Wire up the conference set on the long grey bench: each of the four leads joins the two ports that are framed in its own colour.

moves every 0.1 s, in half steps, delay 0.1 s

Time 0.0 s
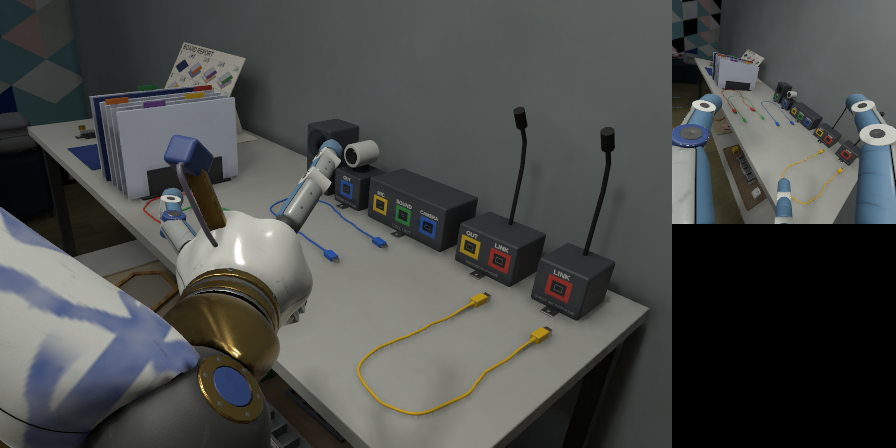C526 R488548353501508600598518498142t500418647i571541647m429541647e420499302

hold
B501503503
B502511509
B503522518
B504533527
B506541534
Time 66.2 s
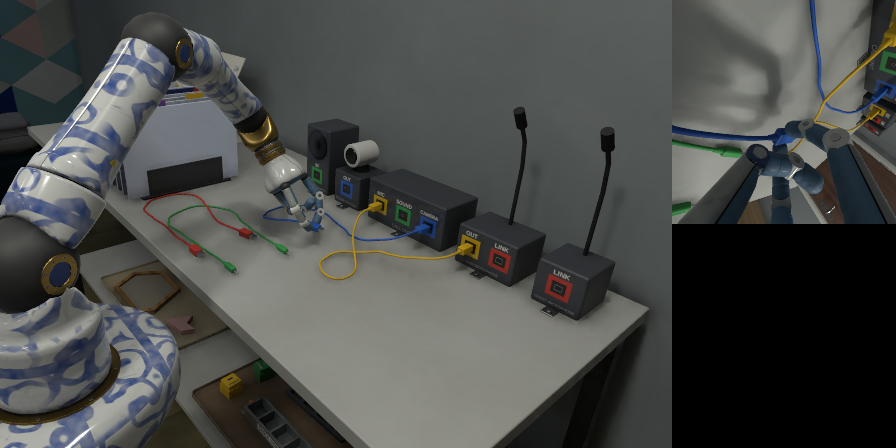C526 R492615494554580473571440464022t500528603i514502645m485503645e438525443

R509468560500430496500
R513478558500432496500
R516484557501430498500
R520494558501430498500
R523502557502432497500
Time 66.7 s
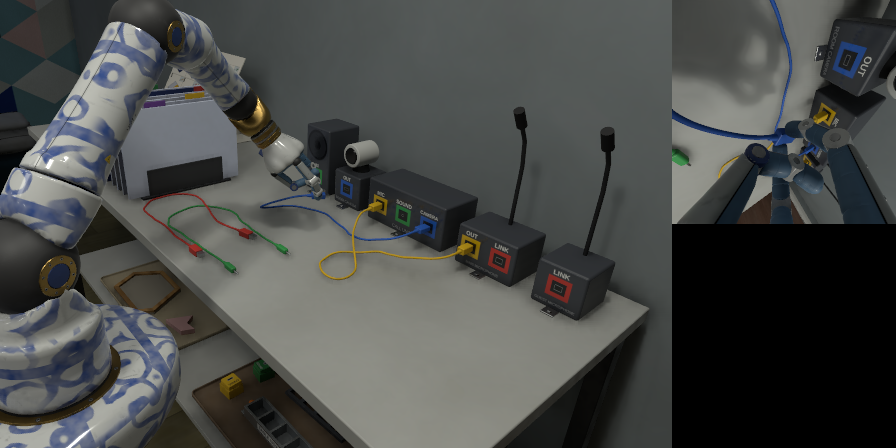C526 R494607512561578510577438514022t500528603i514502645m485503645e439519436

R526516557502438497500
R528524553503448499500
R528528546503466499500
R524530537e524534522
R517524522502496501500e510526521
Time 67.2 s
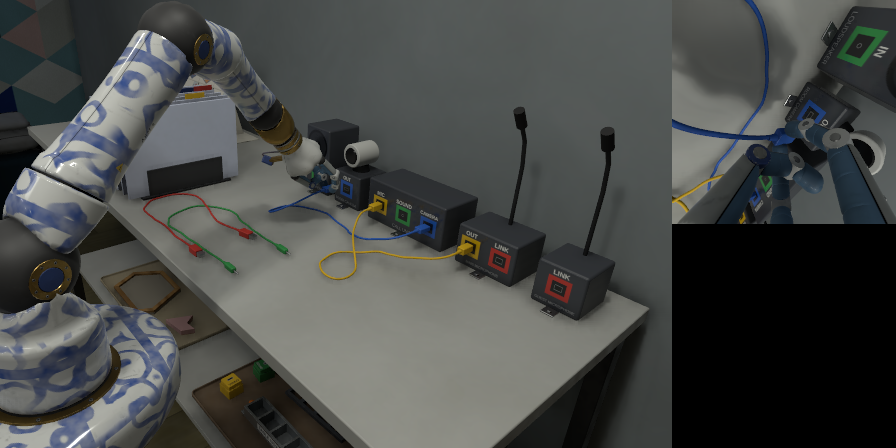C526 R500611528550577540560436549022t500528603i514502645m485503645e449522435

R510516511
R506506502
hold
hold
hold
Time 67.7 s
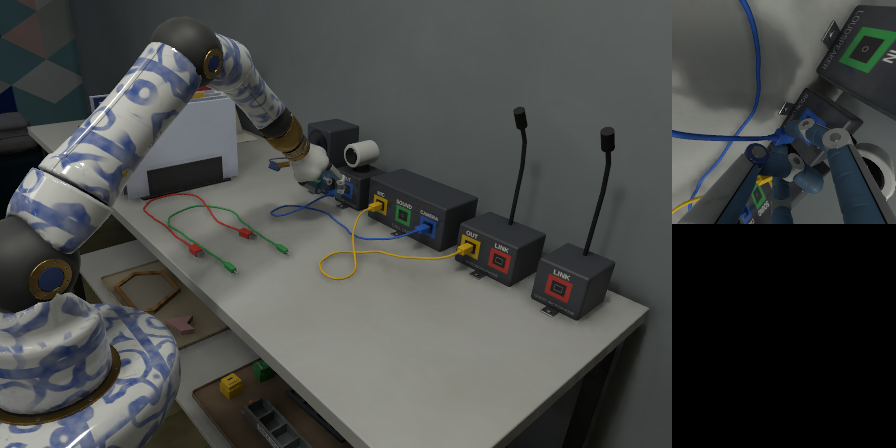C526 R502614531549577541559436549022t500528603i514502645m485503645e451526437

R501502510
R503504518502502501500
R506506520
R508504517502502501500
R507502511
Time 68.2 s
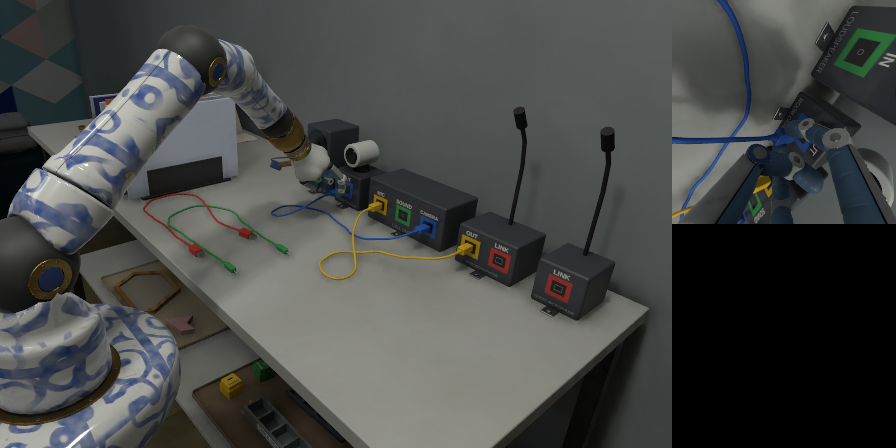C526 R503616535549577541560436548022t500528603i514502645m485503645e452529439

R506500509
R507498507
R509500508
R511498509
R512500510
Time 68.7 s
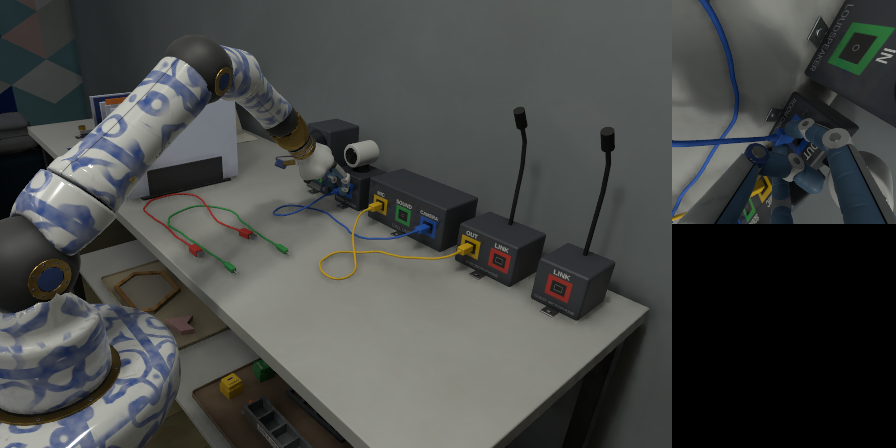C526 R505616537549577541560436548022t500528603i513501644m485502645e453532441

R514500511
R515502514
hold
R509504508
hold
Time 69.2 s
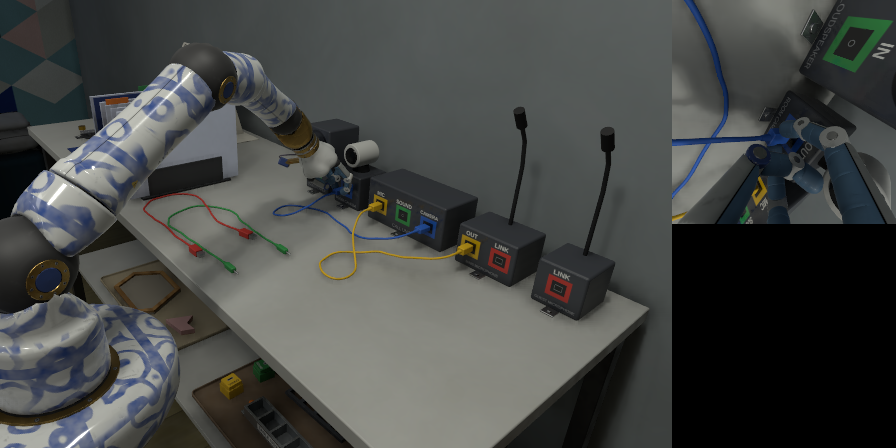C526 R507615539549577541560436548022t500528603i512496642m484496643e455535442

hold
R508500505
R507496504
hold
R507502504
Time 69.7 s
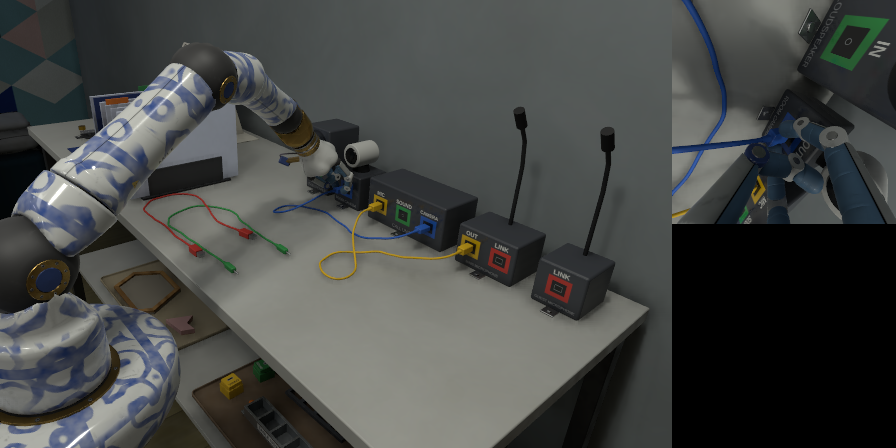C526 R507614539549577541560436548022t500528603i512496642m484496643e455535442

R507508504
R507516504
hold
hold
R508498505
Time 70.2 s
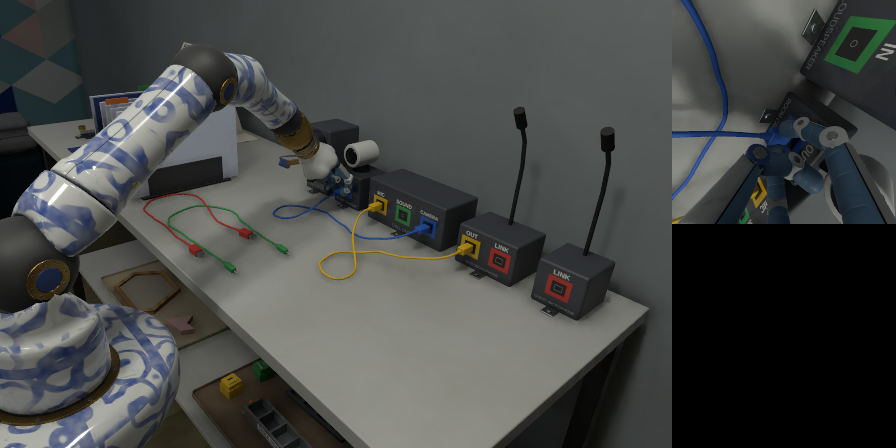C526 R507616539549577541560436548022t500528603i512496642m484496642e455536442

R508490505
hold
hold
R507508504
R507514504
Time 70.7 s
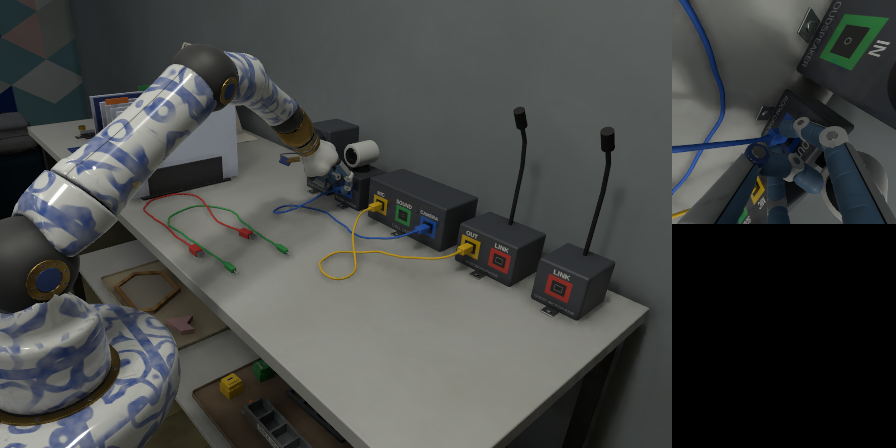C526 R507615540549577541560436548022t500528603i512496642m484496642e455535442

R508514505
R508508505
R508498505
R508492505
R508492505
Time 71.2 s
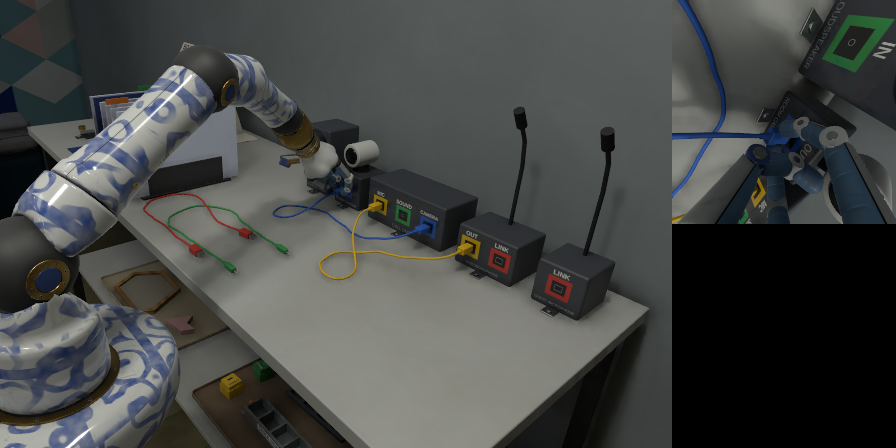C526 R507615540549577541560436548023t500528603i512495642m484495642e455536442

hold
R507504504
R507508504
hold
hold
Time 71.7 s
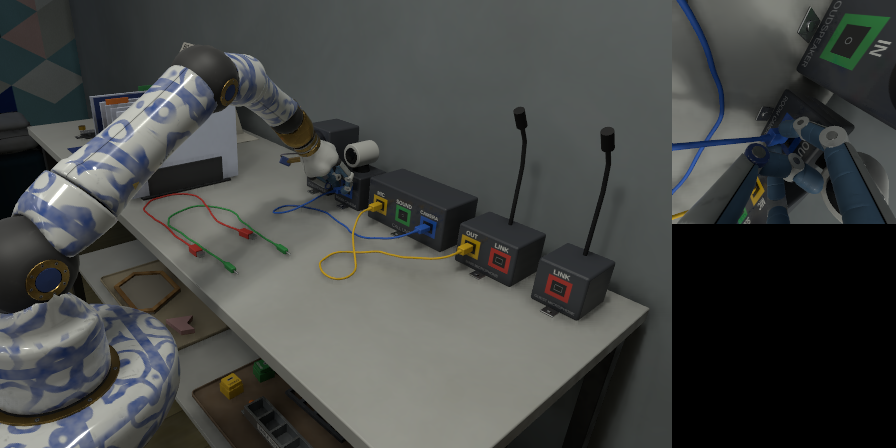C526 R508615540549577541560436548023t500528603i512495642m484495642e455536442

hold
hold
R508500505
R510496504
hold
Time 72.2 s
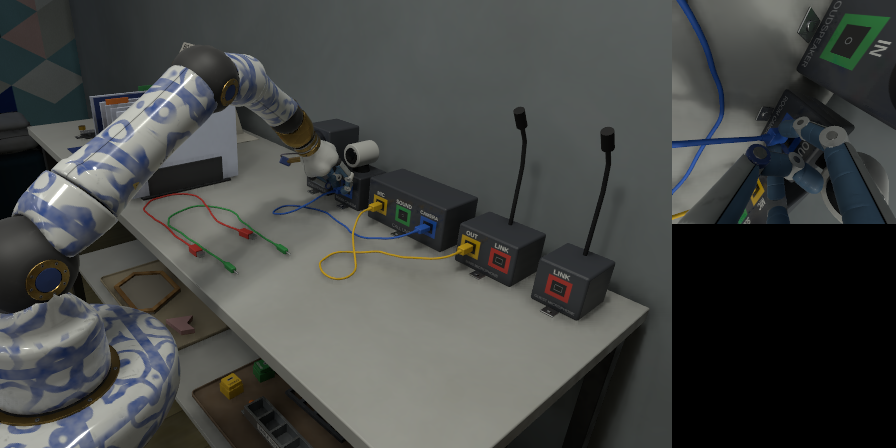C526 R508615540549577541560436548023t500528603i512495642m484495642e455536442

R508502505
R508508505
R508516505
R508516505
hold
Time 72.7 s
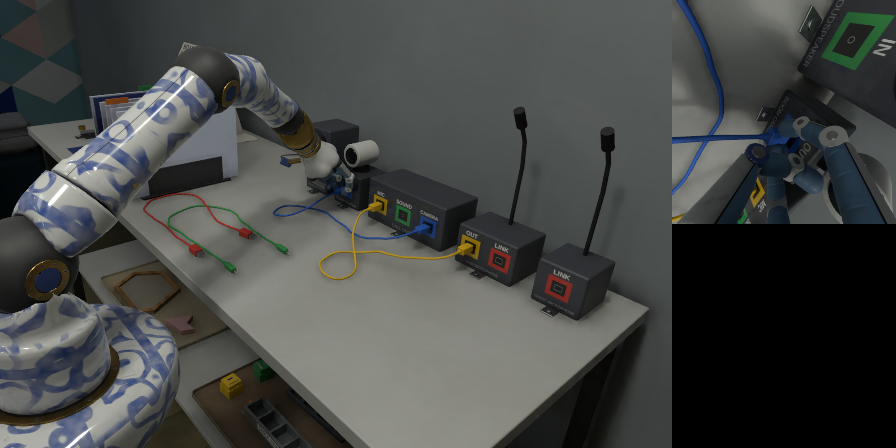C526 R508616540549577541560436548023t500528603i513495642m485495642e456536442

R508498505
R508492505
R507494504
hold
R507502504
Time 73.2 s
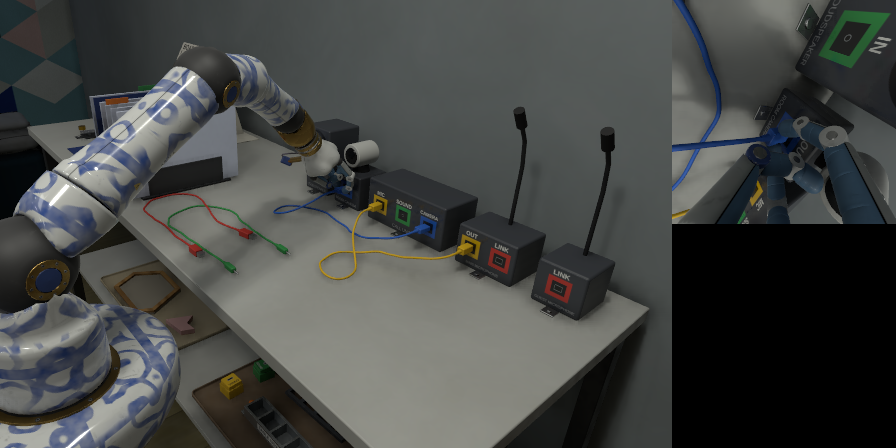C526 R508615540549577541560436548023t500528603i513495642m485495642e456536442

R507506504
hold
R505506503
hold
hold
R501504498
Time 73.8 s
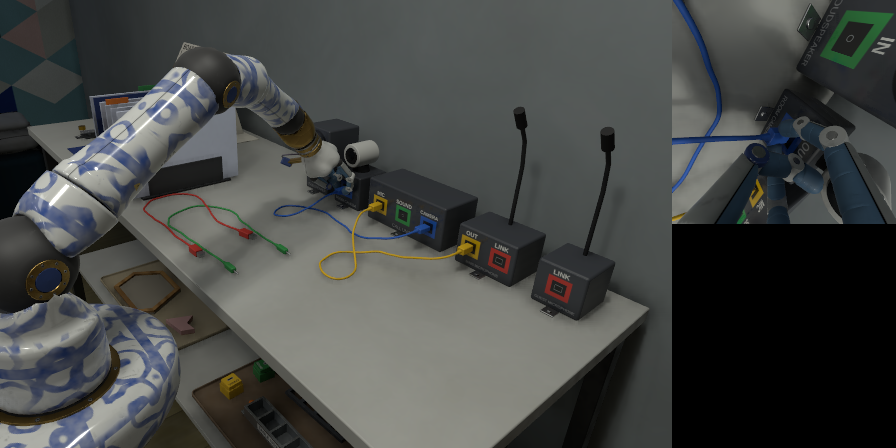C526 R508615540549577541560436548023t500528603i513495642m485496642e456536442

R498504496
R496502495
R494502494
hold
hold
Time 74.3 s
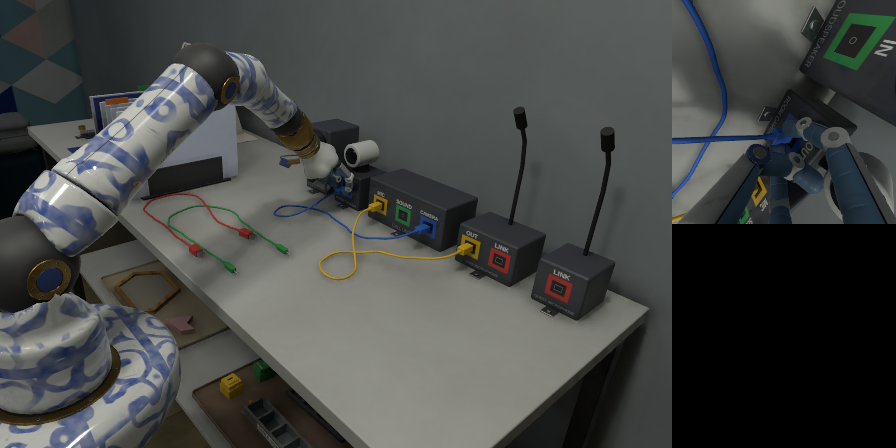C526 R507615539549577542560436548022t500528603i513499644m485500644e455535441

hold
Ri510506499m490506499
Rm490506498
Ri510505498m490505498
Ri508506500m493505500
Ri500504503m501504503
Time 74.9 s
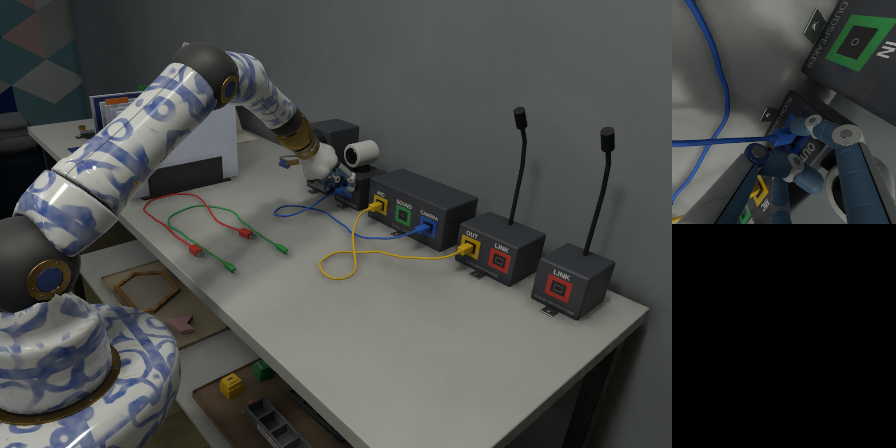C526 R507616539549577541560436548033t500528603i521505643m477506643e455535441

Rt500500499i496504503m505503503
Ri495502503m506501503
Ri496501501m505500501
Ri498500501m503500501
hold
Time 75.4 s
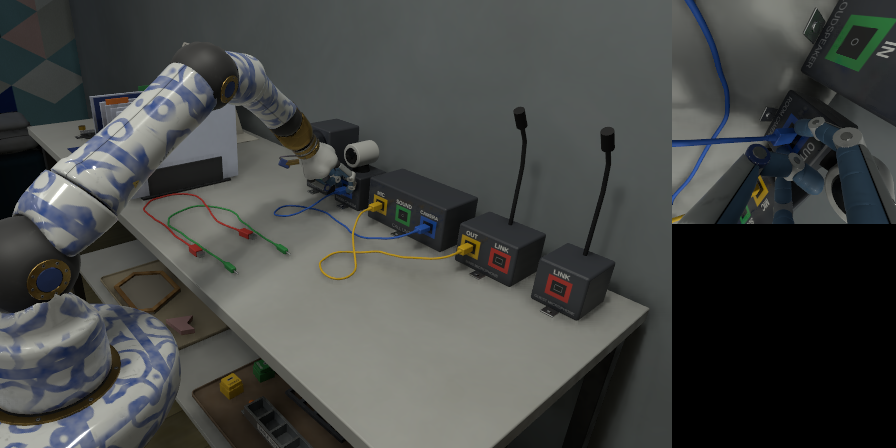C526 R507616539549577541560436548033t500528602i520510646m480510646e455535441

Rt500500501
Ri499500500
R498496499
R491478492
R480460480500504500500e479460484
R463448458500522500500e454444483
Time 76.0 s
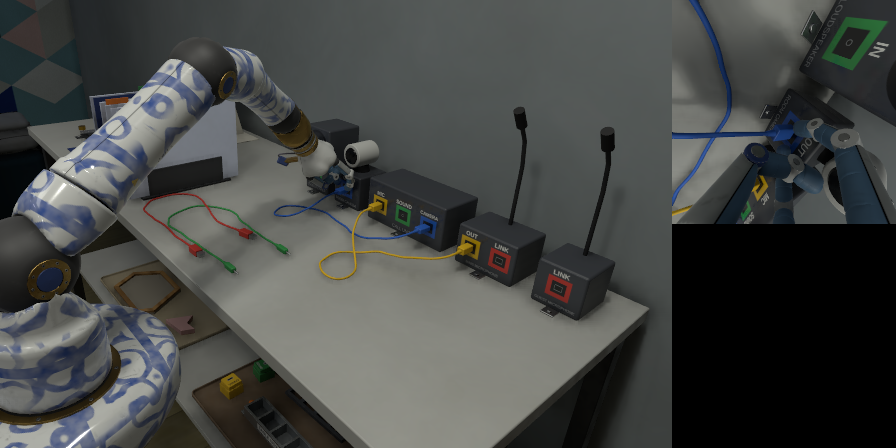C526 R506613538549577541560436548031t500528603i518510646m482510647e455533440

R450448440499542502500e438442486
R444458431499560502500
R446474428498572499500
R448488429498576499500
R450494430497578501500
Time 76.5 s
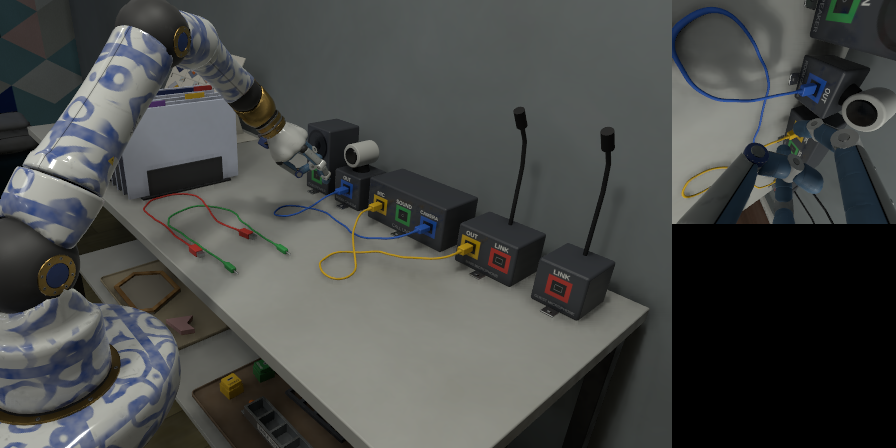C526 R494603520562577514575436514031t500528603i518510646m482510647e440521438

R451500431497580501500
R451506431497580501500
R454514431497578501500
R454522431497578501500
R456532434497568501500e496524521
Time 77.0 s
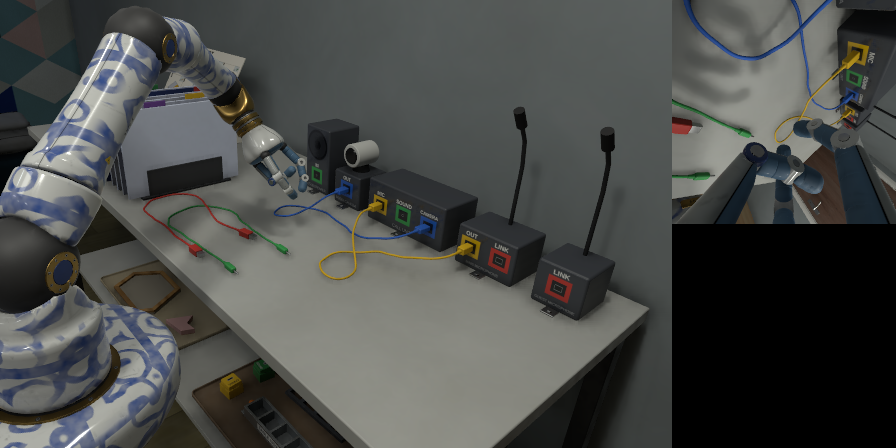C526 R481604500556577470567436462031t500528603i518510646m482510647e433524444

R462542440497556501500e498518515
R473546457499536502500
R486546474
R491534487499504502500
R498518496
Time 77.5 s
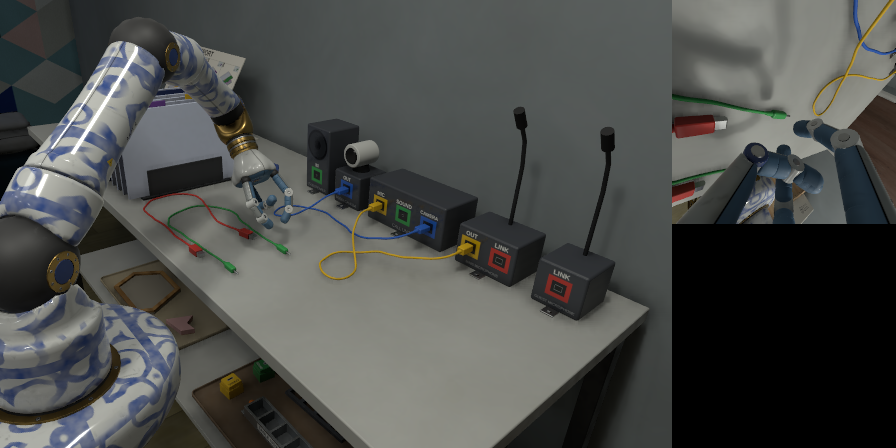C526 R473615487542577452550436442031t500528603i518510646m482510647e433528447

R500508500
hold
hold
hold
R508506491
R517514485
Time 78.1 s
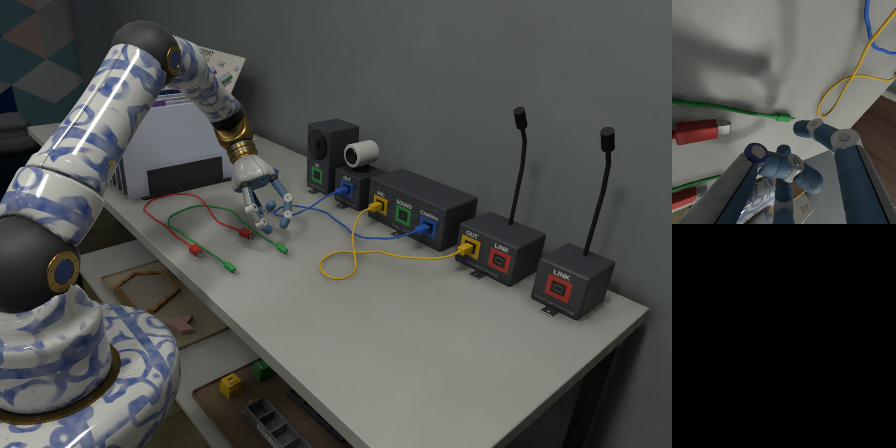C526 R473616487542577451550436442031t500528603i518510646m482510647e433529447

R517524485
R512532489
R508530495
R504524498
R500516500
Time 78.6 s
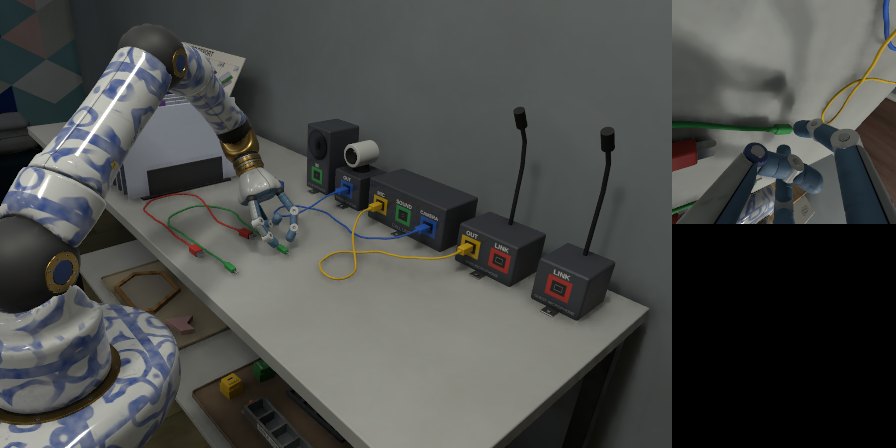C526 R477623484542577451550436442031t500528603i518510646m482510647e436530448

R498508499
hold
R500500500
hold
hold
Ri491495500m509495500
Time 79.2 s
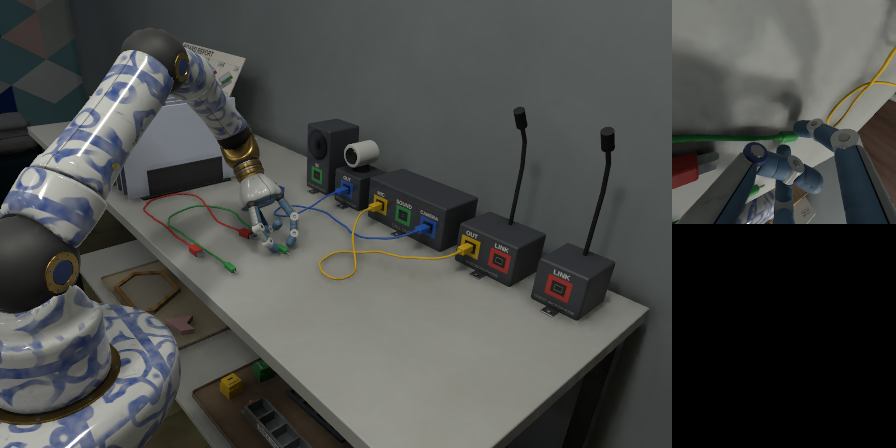C526 R477625484542577451550436442031t500528603i518510646m482510647e436531448

Ri482490492m519490491
Ri481490491m519489490
Ri480489487m520489487
Ri479492486m521492486
Ri479495486m522495486
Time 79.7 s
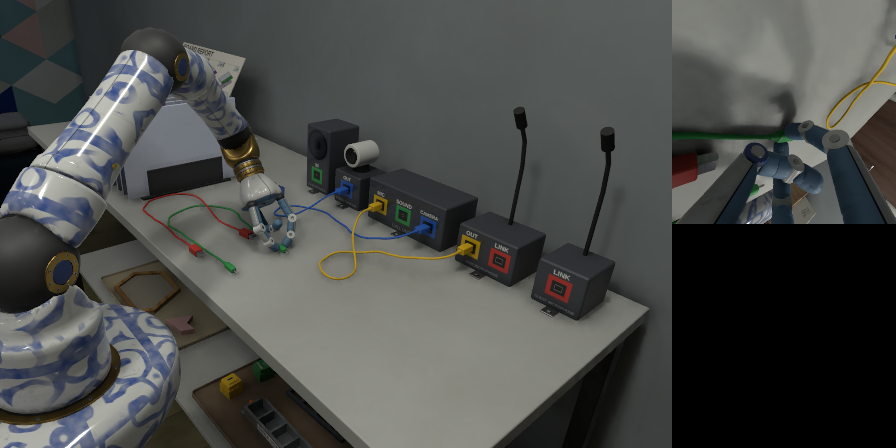C526 R477625484542577451550436442018t500528603i511502644m489502644e436531448

Ri479497487m522497487
Rt500500499
R500502500
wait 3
R501478503
R501452510500498500500
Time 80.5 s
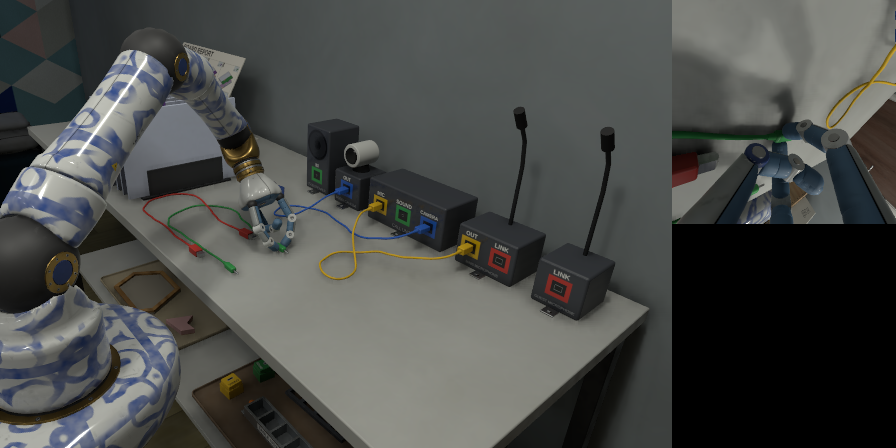C526 R477625484542577451550436442018t500528602i511501643m489500643e436531448

R501432529500486500500
R501428550498468499500
R501440569497450498500e473488497
R500458578496438500500e474492500
R502474579497434498500
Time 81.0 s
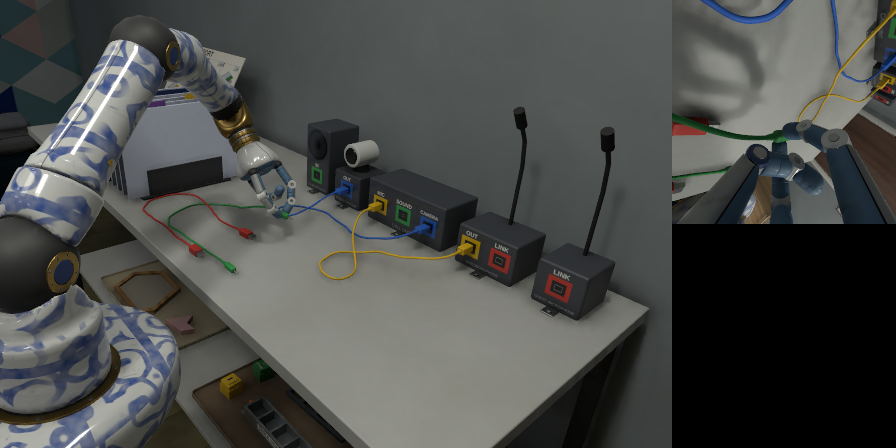C526 R477609495552576461562435455018t500528602i511500643m489500643e432527446

R502484582498432499500
R502492582497432498500
R505496581498432496500
R507500583499430497500
R507504583499430497500
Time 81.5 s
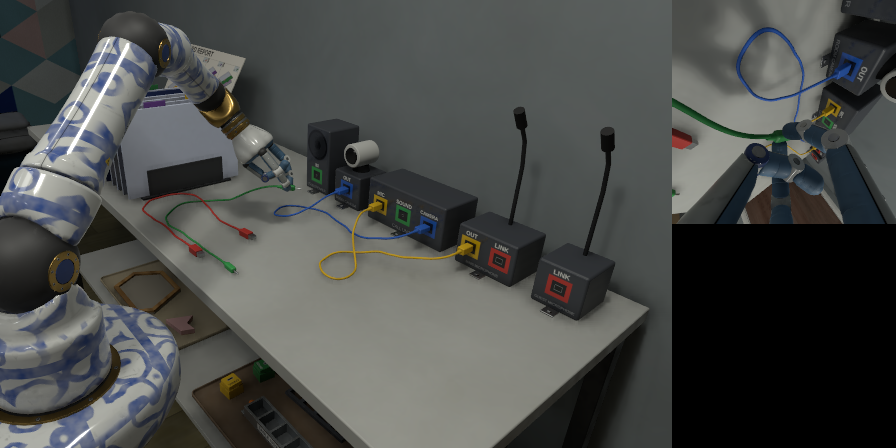C526 R478605518566575496575434501018t500528602i511500643m489500643e430526446

R507510585499432497500
R511516587499434497500
R515522585501440498500
R518526580501450498500e528536515
R517530563501468498500
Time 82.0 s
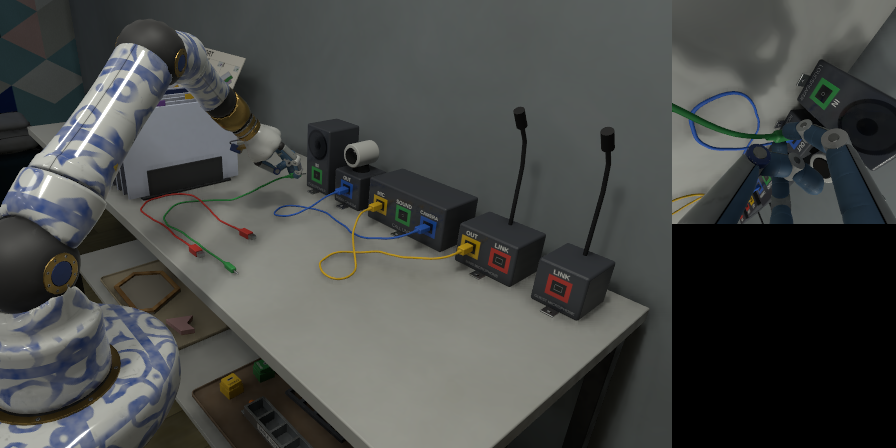C526 R480608542559574534559433544017t500528602i511500643m489500643e437529446

R517530544
R514520526
R509512513502498501500
R504506505
R502502501
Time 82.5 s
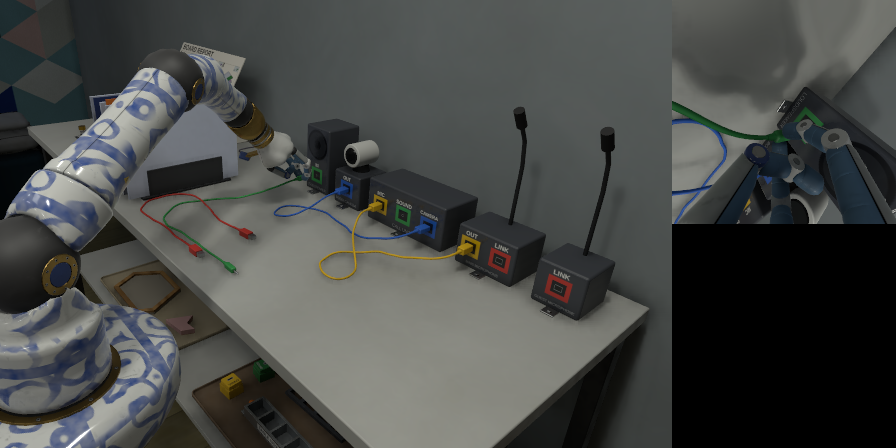C526 R483614553554573542552432552018t500528602i511500643m489500643e440539451

hold
hold
R503502507503500502500
R503506514507502504500
R505506515506502506500
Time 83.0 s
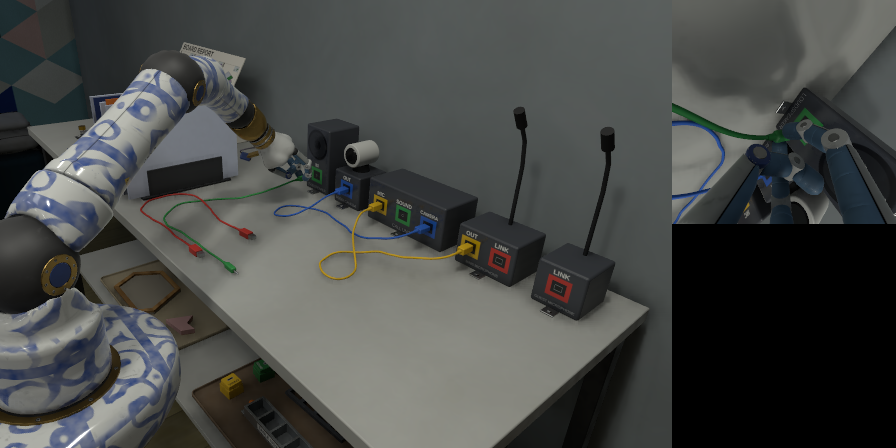C526 R484614554553573543552432551017t500528602i511500643m489500643e441540452

R506504516505500503500
R508502510503500502500
R507500507
R507498507
R509500508
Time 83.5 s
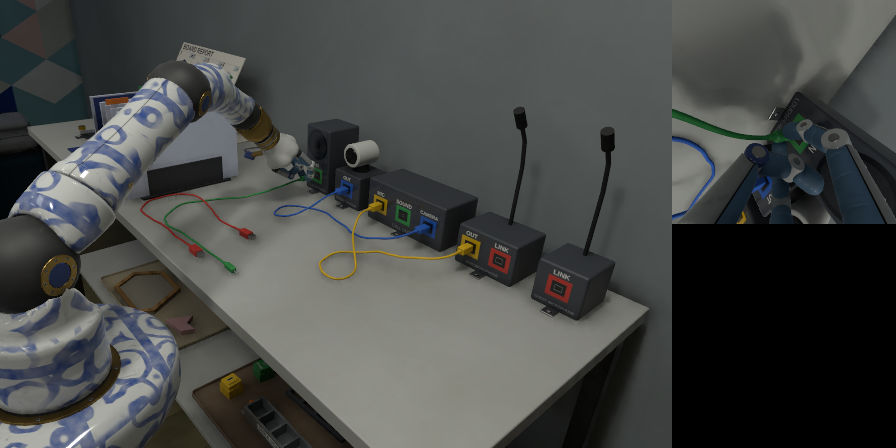C526 R485616558551573545555432549018t500528602i511500643m489500643e442543453

R511500509
R514498511
R516498512
R519500515
R519500515
